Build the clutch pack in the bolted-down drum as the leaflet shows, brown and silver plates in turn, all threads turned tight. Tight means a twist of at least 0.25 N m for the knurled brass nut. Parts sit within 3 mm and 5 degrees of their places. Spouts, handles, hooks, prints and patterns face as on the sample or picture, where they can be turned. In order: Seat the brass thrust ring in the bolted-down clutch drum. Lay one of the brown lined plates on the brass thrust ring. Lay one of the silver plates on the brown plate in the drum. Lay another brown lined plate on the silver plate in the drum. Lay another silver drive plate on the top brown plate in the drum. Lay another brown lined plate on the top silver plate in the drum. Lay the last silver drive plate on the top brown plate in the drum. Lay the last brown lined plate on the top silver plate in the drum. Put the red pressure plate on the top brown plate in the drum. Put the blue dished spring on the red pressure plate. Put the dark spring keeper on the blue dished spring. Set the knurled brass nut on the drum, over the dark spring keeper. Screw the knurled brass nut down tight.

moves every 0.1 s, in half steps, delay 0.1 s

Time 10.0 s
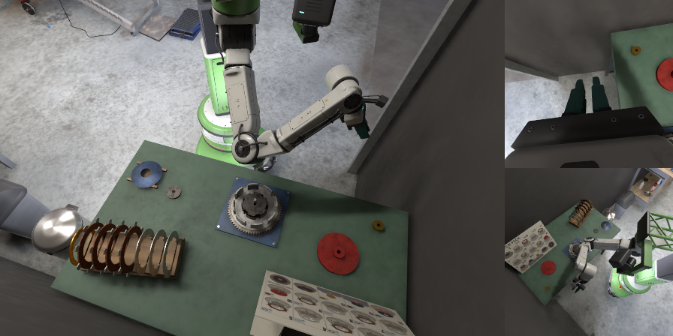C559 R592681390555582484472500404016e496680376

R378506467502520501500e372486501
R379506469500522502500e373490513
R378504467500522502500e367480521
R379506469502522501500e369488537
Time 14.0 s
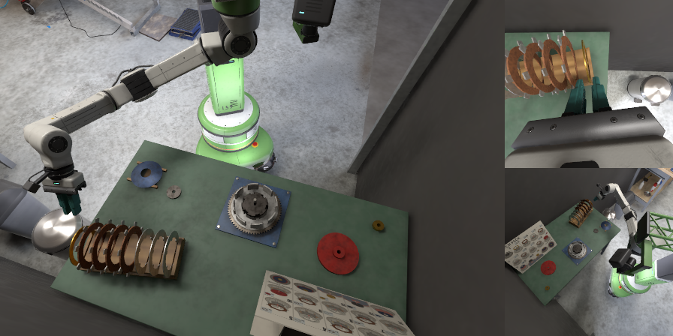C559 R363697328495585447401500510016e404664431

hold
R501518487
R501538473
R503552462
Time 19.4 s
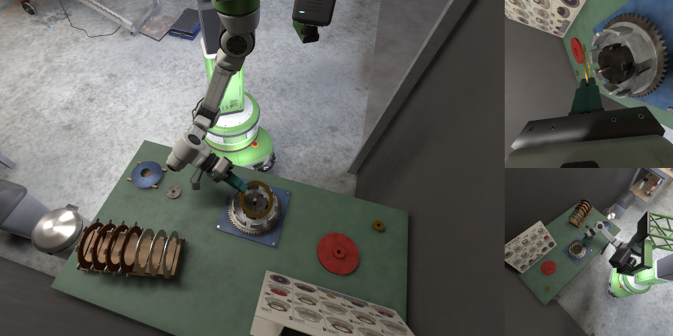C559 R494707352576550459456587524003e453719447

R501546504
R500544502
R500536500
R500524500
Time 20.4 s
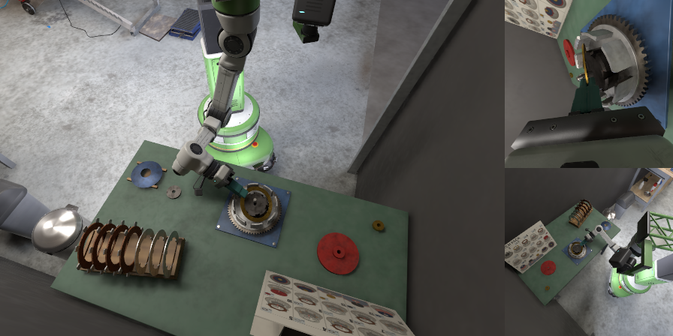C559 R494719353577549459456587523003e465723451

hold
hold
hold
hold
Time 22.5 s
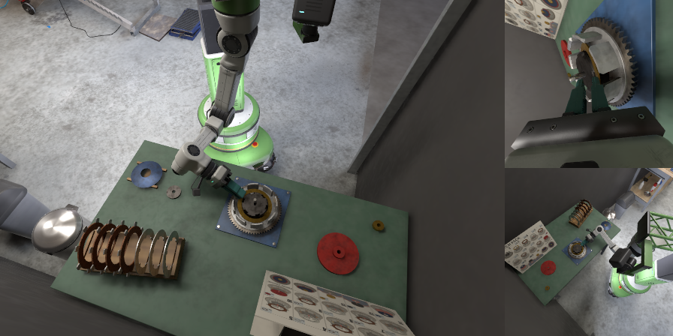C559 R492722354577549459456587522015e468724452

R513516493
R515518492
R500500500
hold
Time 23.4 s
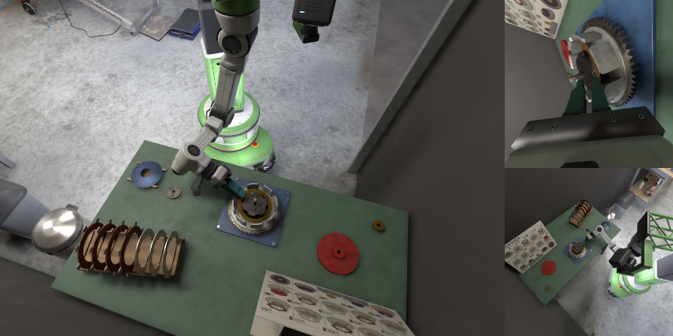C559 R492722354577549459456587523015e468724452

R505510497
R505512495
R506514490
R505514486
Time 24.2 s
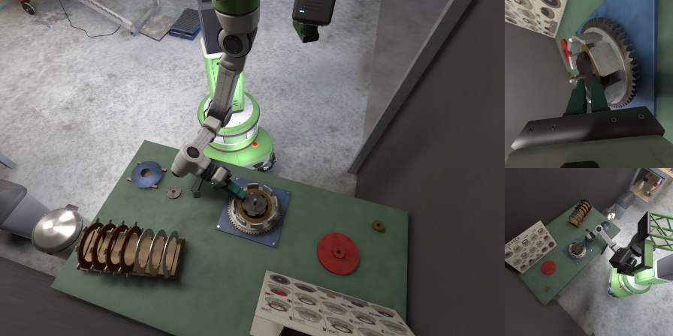C559 R492723353578548460457587523014e465723452

R502510491499504504500
R500508494497506505500
R497506495497506505500
R495506497
R495508497
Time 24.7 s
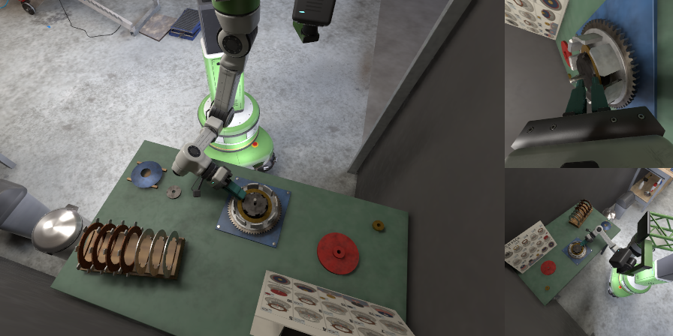C559 R492723353577549458457587523015e468724452

R495510497
R497514495
R499516494
R500520494
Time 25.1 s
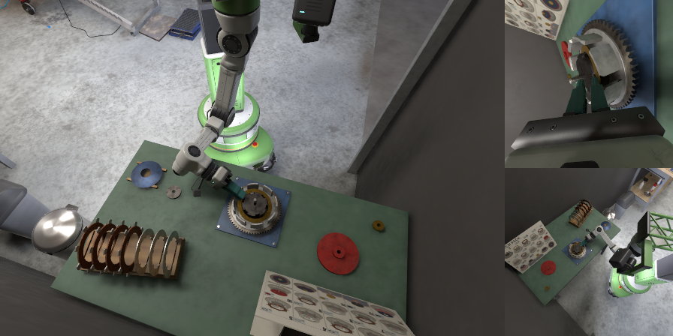C559 R492723353577549458457587522014e469724452

R502522491
R504526491
R506528490
hold
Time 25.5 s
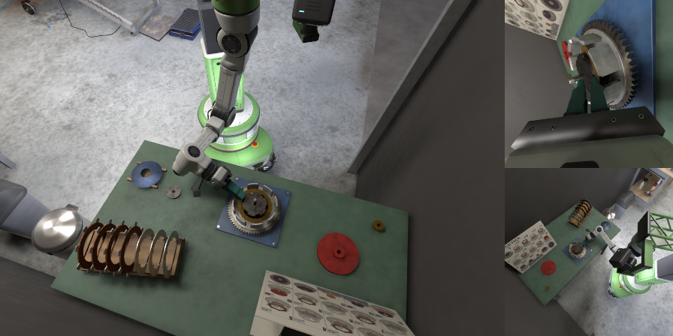C559 R492723353577548457457588522012e469724452

hold
R505516495503500505500
R502504500
R499498504506500509500
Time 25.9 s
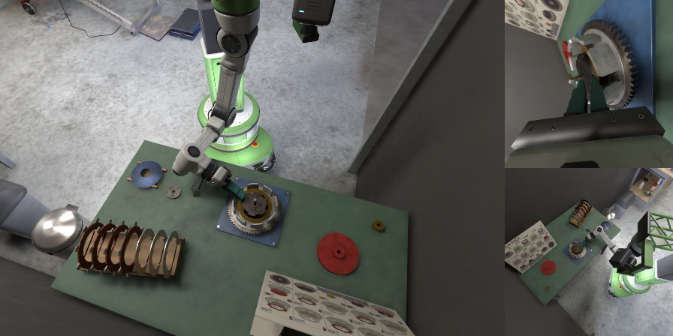C559 R492723353577548458457588522013e469724452

R498494507509500512500
R494494510513502519500
R492498508515504525500
R495502505515504527500
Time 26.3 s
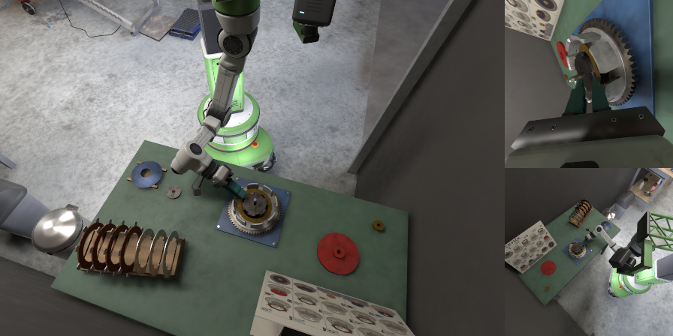C559 R492722354573556460451583527016e463723452

R497504503514504523500
R500506502510504514500
R504508499
R505508497
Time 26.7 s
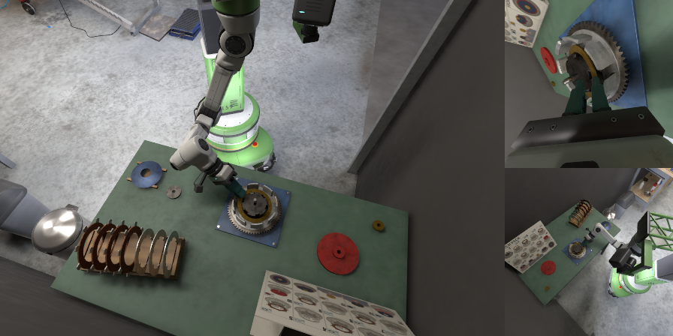C559 R491723355561570464439571536016e455720449

R505508497
R505508497
R505508497
R505508497
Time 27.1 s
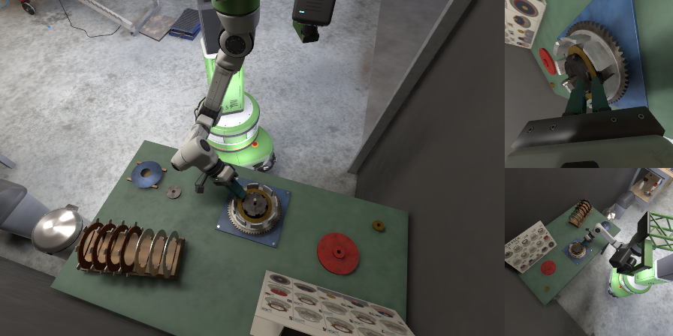C559 R492724355561571464439571536015e455720449

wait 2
R507510496
R509512496
R511514495
R511514493
R513516493
R513518493500498500500
hold
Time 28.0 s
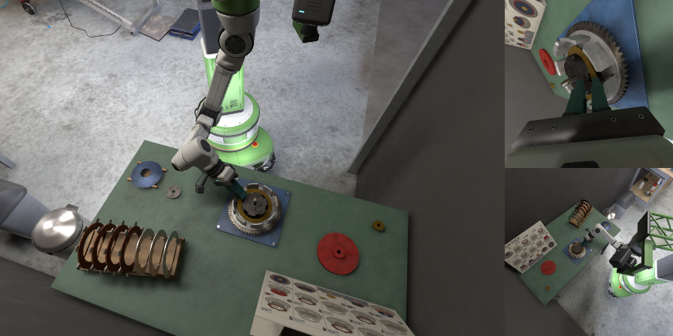C559 R492724354561571464440571537015e456720449

hold
R517518494
R519518493
R521518493
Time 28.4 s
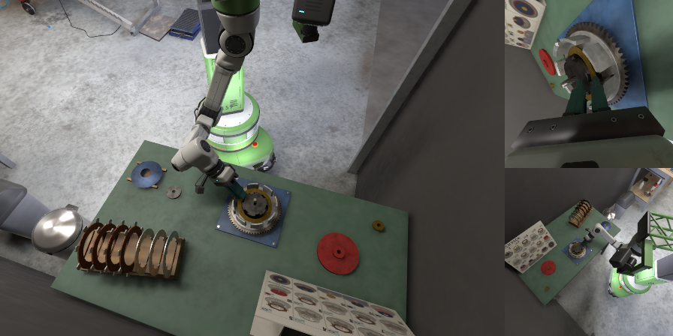C559 R492724354561571464439571537015e455720449

R521518493
R523520492
hold
R523520492
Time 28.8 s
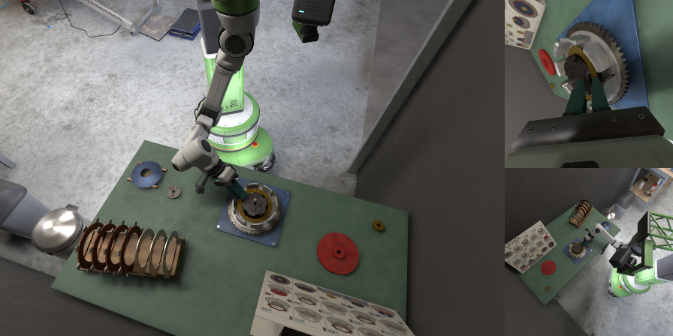C559 R492724354560571464439570537015e455720449

hold
hold
R523516492
hold
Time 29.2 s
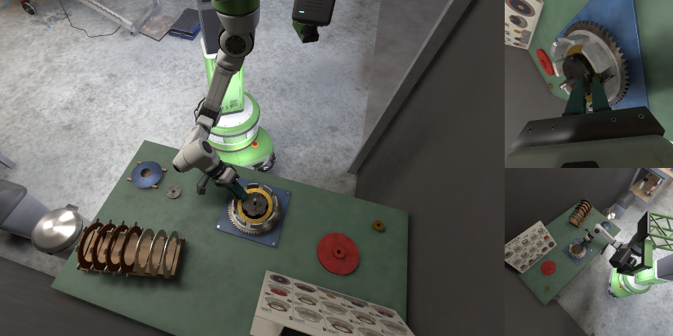C559 R493726354560572465438569537016e455720449

R519510493497500497504
R512498497
R500480502
R500466508495500505500
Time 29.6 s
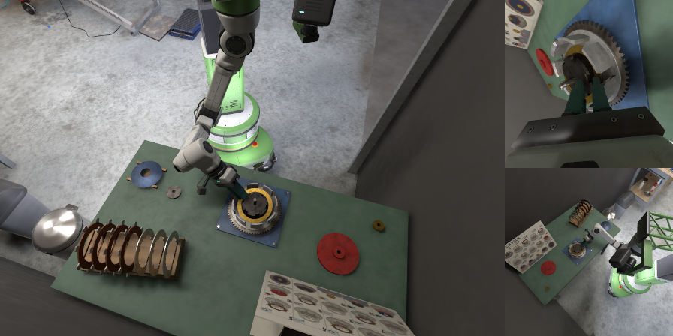C559 R493725354560572465438569537017e455720449

R507468511493502520500
R516478513490502533500e487492491
R521486511489502540500e488492484
R526490512490502544500e480488476
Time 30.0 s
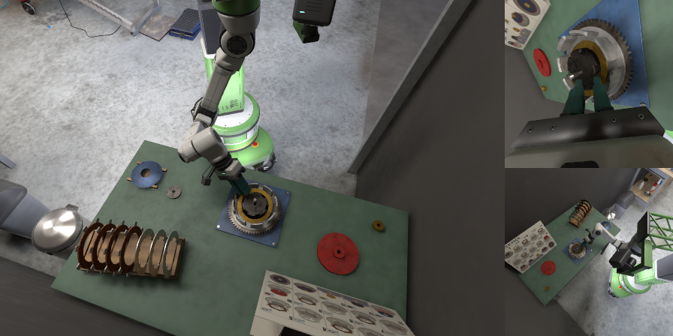C559 R495719356546579461427559534020e452718447

R526494512490502544500e456472464
R528500512490502544500e437458448
R526504512490502544500e436446427
R526506512490502544500e449442410
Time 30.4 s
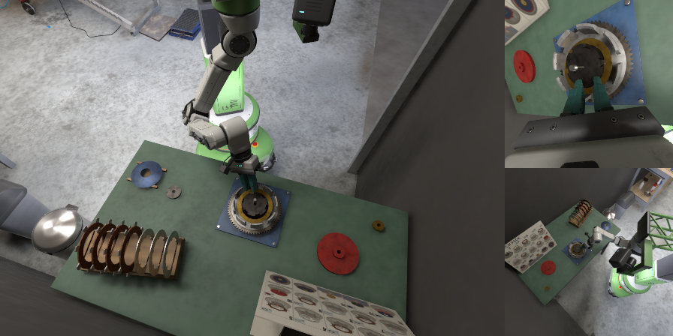C559 R499719359522587455413539532020e443713440

R526508512490502544500e467440395
R525508510490502542500e489444391
R523508511491502537500e510450399
R516506508493500529500e515462422
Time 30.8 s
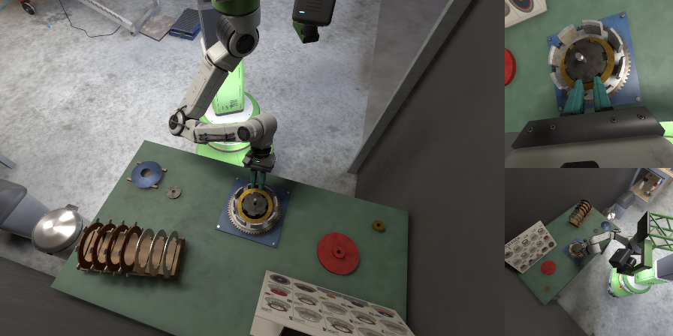C559 R505720361494586449406512531020e436701419

R509502504498500515500e511474452
R502500501500500506500e502484477
R500500500
hold
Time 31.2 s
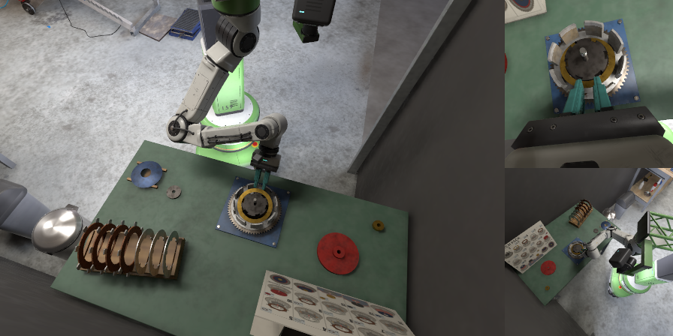C559 R507721362482582446405500532020e438694407

hold
R500502500502500500495
R498508499507494496500e485486498
R496514499515490494500e471470493
R491516498517488494500e467460490
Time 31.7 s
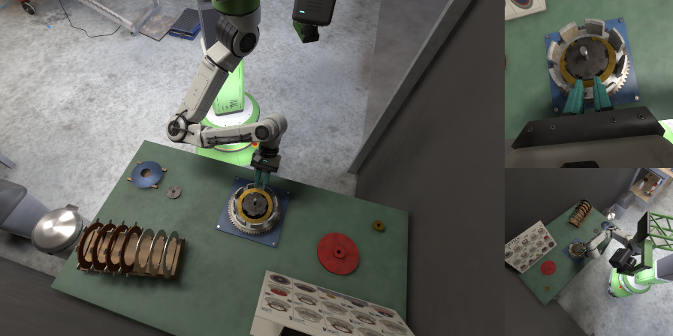C559 R507722362483583447405500530020e437693407

R493516498517490494500e470460487
R495514497512494497500e480468486
R499510496e488476486
R501508498e493480487
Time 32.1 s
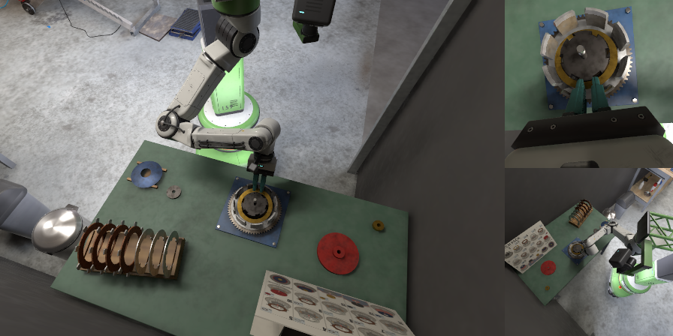C559 R506725361489589456403500524015e431686404

R499508496e494484491
R499506496e495490495
hold
hold
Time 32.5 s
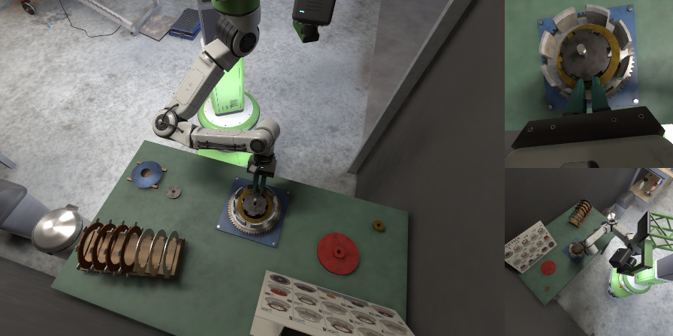C559 R506726361490589456403500523015e430682402

R495486497498494500519e485474491
R493472498498486499500e474448486
R488474501496472499500e455442503
R482488501494458500500
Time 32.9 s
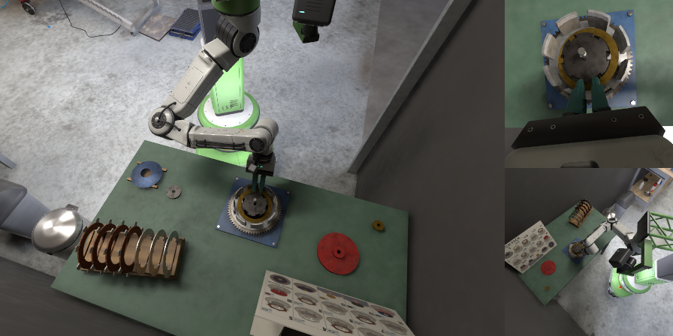C559 R505724361491589455402500520015e428677400

R477496500492452500500
R477496500492452500500
R479498499493452498500e442456558
R479500497493450498500e447458561
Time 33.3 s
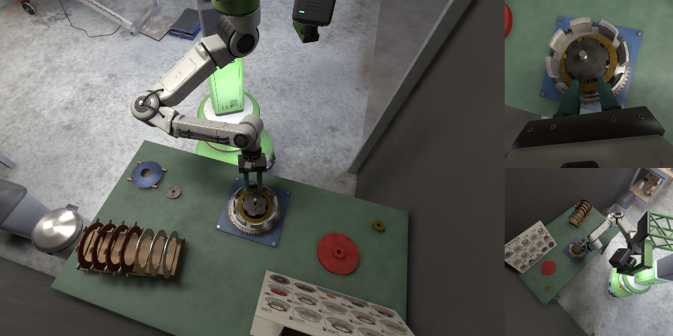C559 R501722361507586450401500487034e416666408

R478502495493450498500
R480504493493452496500
R482504492495454495500
R484502494495458497500
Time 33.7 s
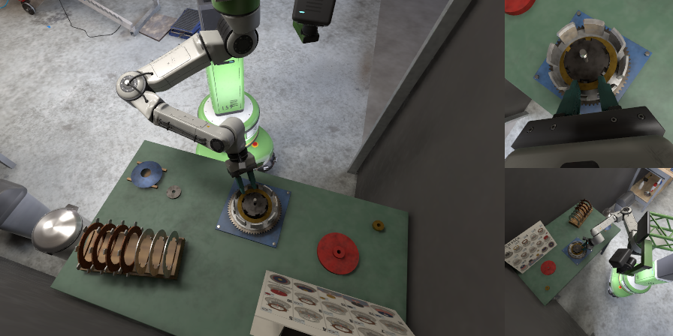C559 R496722360526584452412501453034e406655418

R488500495495472497500
R493500498498486499500
hold
hold
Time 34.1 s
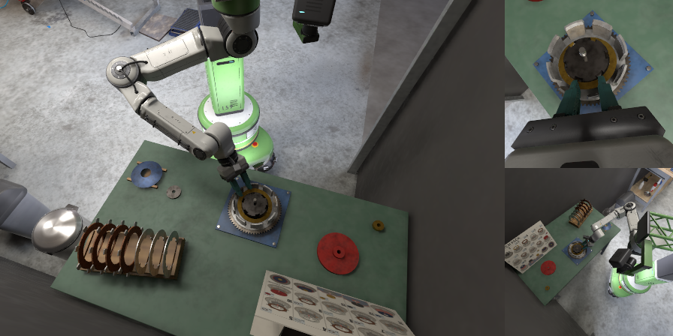C559 R494723358537582456424500435034e403645420

R502506500
R502510500
R503512497
R503508497
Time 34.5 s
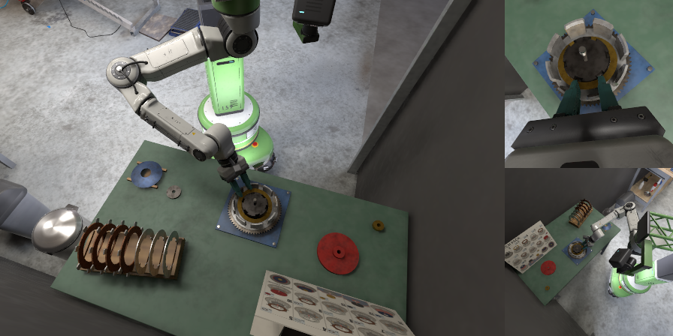C559 R494724358537582457424500435034e403646420

R505506495
R506504492
R508506490
R510508489
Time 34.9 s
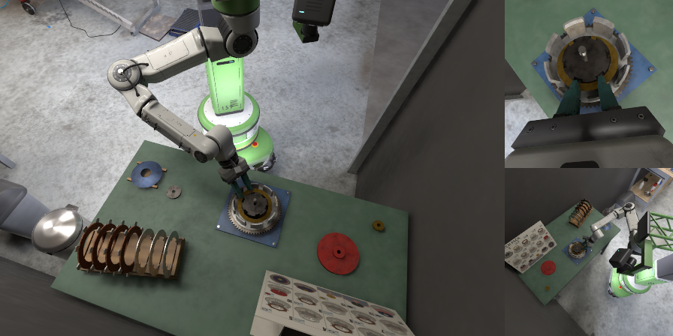C559 R494725358537582457424500435034e404647419

R509510487498498499500
hold
hold
R509512487
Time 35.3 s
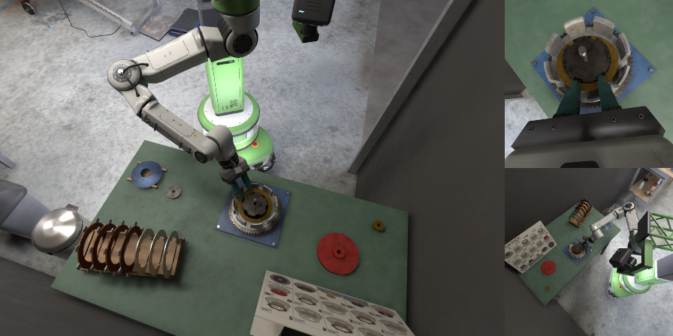C559 R494725358537583457424500435034e404647418

hold
R506506499
R502504500
hold
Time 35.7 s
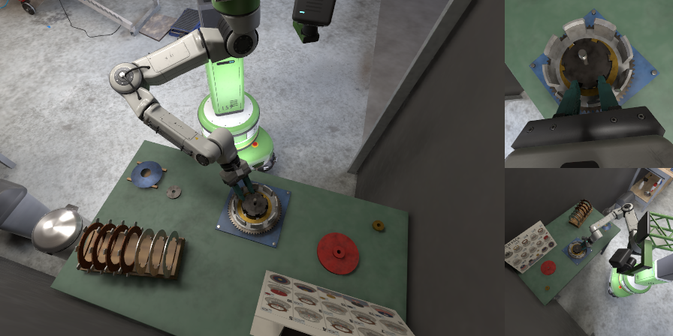C559 R496727356537582457424500435034e405649417

R502506500
hold
hold
R494480508502500500482
R480456511502502500500e485448514
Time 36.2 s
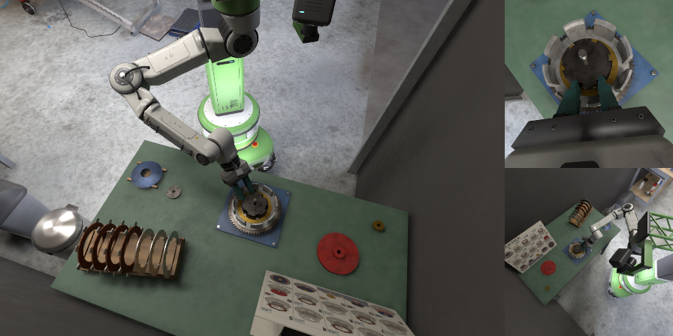C559 R496727356538581456424500435034e405649418

R445444501502506500500e477422533
R412454485502512500500e473416548
R392464473502516500500e478426553
R387472469502520501500
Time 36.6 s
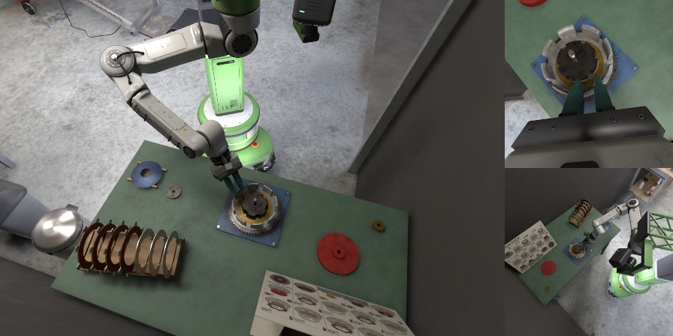C559 R485717356536582455421501438018e401636424

R384474465502522501500
R384476465504526501500
R384474463504528501500
R384476463502530501500
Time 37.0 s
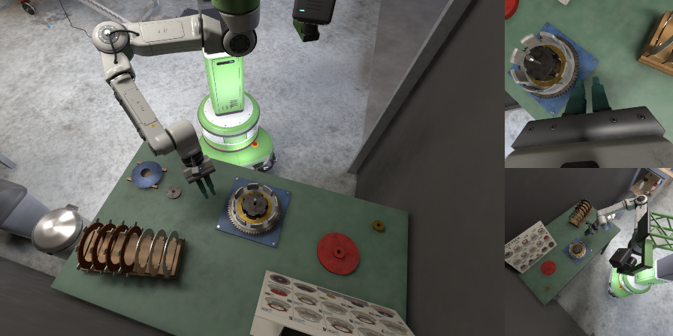C559 R461712349528583452412501452016e398625434

R384476465502534501500
R382474466505536503500
R382476466507540502500
R382478466505542503500
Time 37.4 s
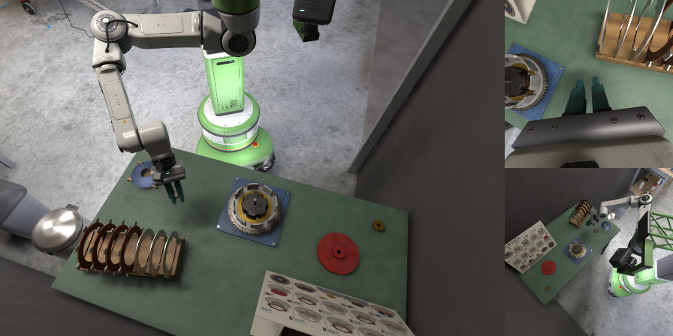C559 R436706342515585450403501474016e397621440

R384480465505542503500
R392484465505540503500
R428504469502528501500
R465522476502514501500
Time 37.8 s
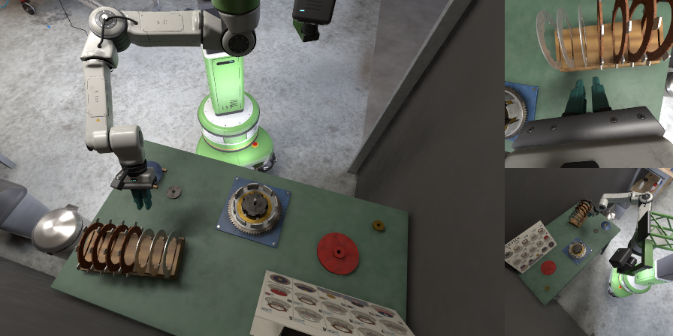C559 R412702334499587451400501504016e398618437

R490524486
R499512494
R500504498
hold
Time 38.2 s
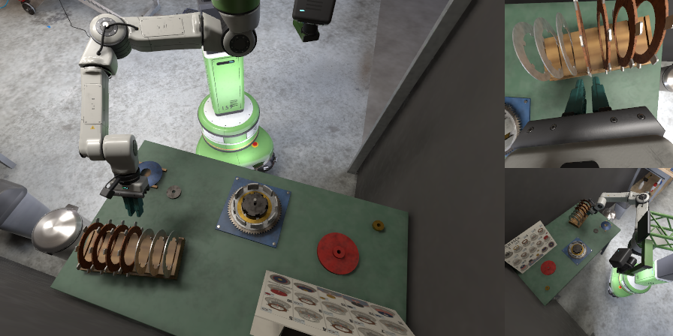C559 R407706331495588453400500510016e399621433

hold
hold
R500512494
R499526486498502500500
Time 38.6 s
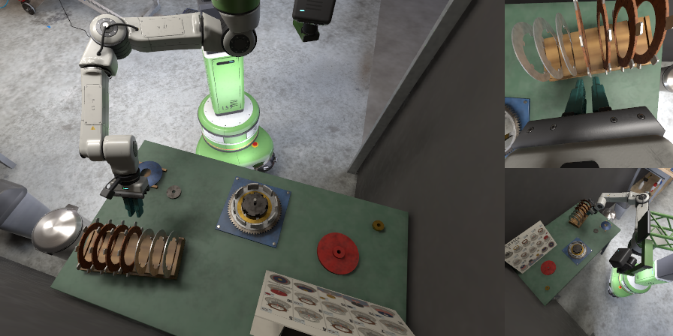C559 R407706330495588452400500510016e399621433

R498534482
R496528484
R498516490
hold
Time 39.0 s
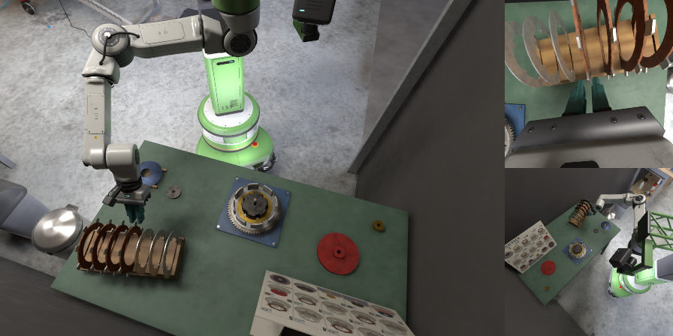C559 R407713327495587452401500511016e399626430

R500500500
hold
R500500500500500500484
hold
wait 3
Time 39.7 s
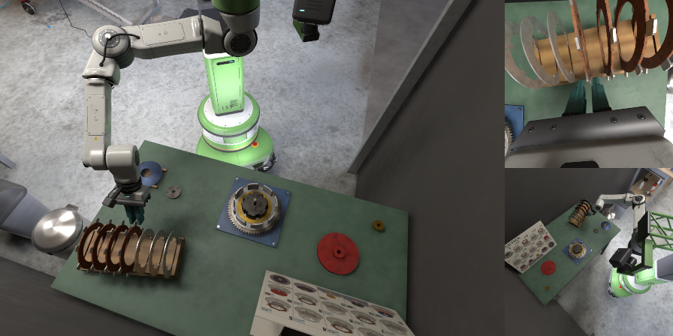C559 R407713327495587452401500511012e399626429

hold
hold
hold
R502472516
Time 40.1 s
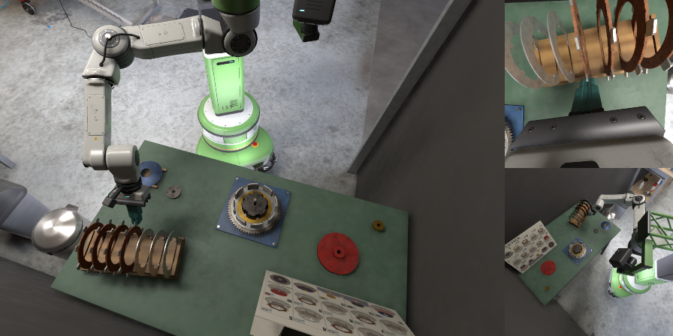C559 R407713327495587452401500511002e399626429

R504442532
R504412549
R507404560498498500500
R508414581493492506500
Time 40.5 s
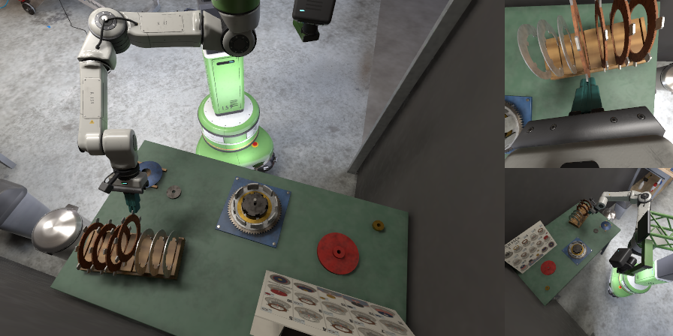C559 R407700334494587452401499511002e398618436

R510438598489484513500
R511470611482476519500
R517494615479470524500e507506645
R523510610476464527500e511536644
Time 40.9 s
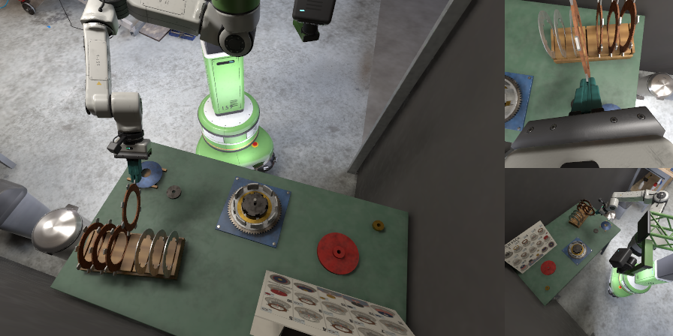C559 R410689355492581442401489498002e399605458

R530514594472462530500e518542636
R539518573471462532500e520550613
R547522554472462530500e520566596
R553526532472462530500e518584572
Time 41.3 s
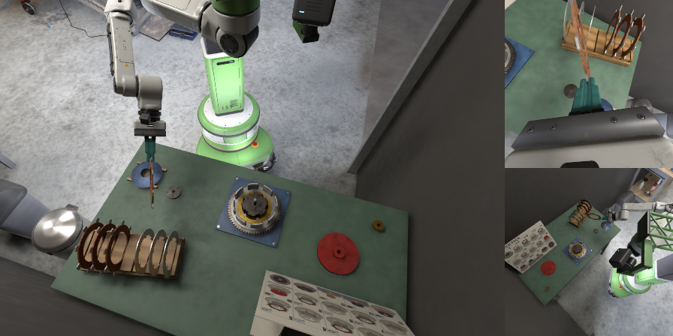C559 R417693373494566425409465476002e402614486

R559528514473464532500e513594552
R567530496473464532500e511604536
R574530482472462530500e513616519
R577534470472462530500e513622509
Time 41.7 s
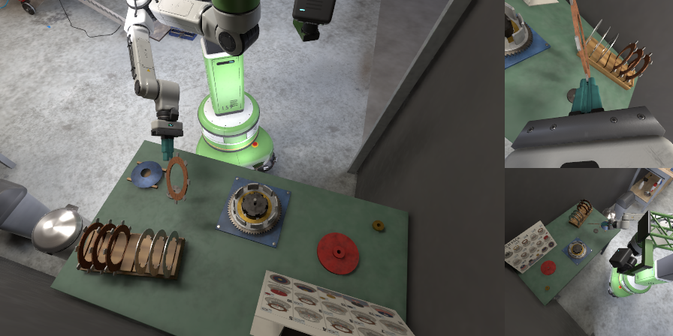C559 R428698376501552414426443465002e406633499

R578528466470462530500e514610490
R580528464470462530500e510594473
R583526463473462532500e502578460
R585524462473464532500
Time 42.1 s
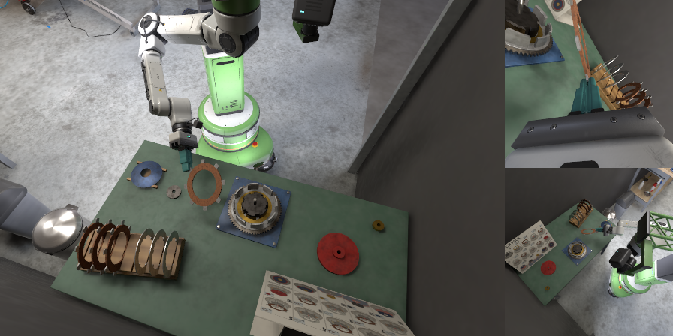C559 R447705368519533408455419462002e408656497

R587520460470464530500
R589518459470462530500
R591518461473462532500
R593518460473462532500e482520395
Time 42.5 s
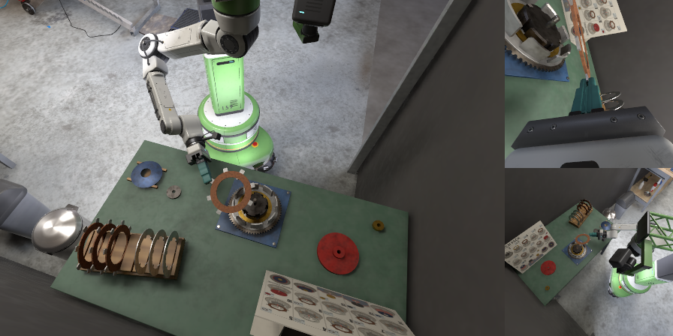C559 R465710359538520410485405472002e407668484

R591520461474464529500e484514388
R563530472480476519500e493512413
R536538487488486511500e504516450
R511530495e505514480
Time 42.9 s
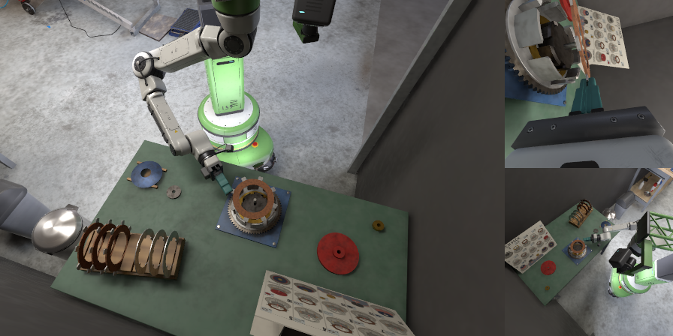C559 R481715353554515417507401487002e404672463

R504514499
hold
hold
hold
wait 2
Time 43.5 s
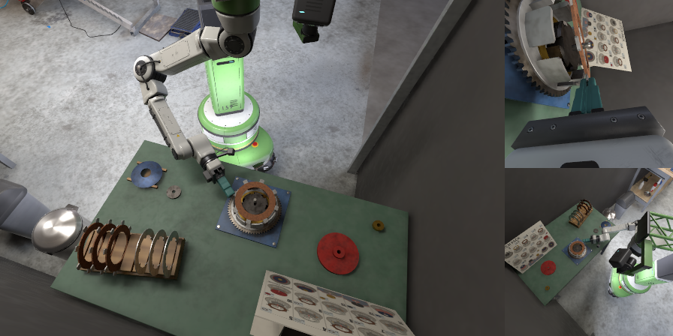C559 R482718352555515418508401488002e405674461

R498498500
hold
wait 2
R500514498500500498500
R500528498
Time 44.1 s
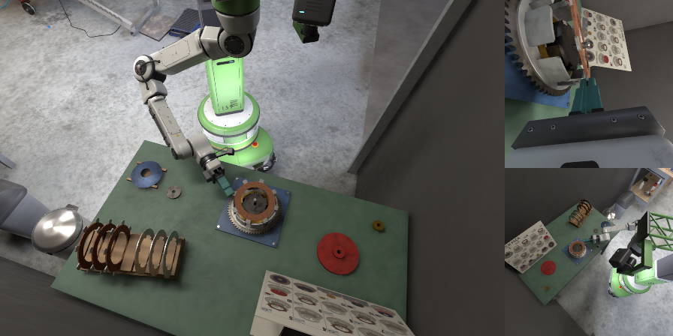C559 R482718352555515418508401488002e405674461

R500534498500500498500
R500532500
R500526500
R500518500
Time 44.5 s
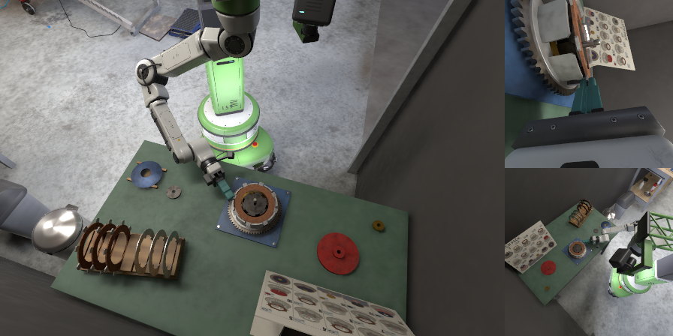C559 R482724352555514418507401488002e406677459

R500510500
hold
hold
hold
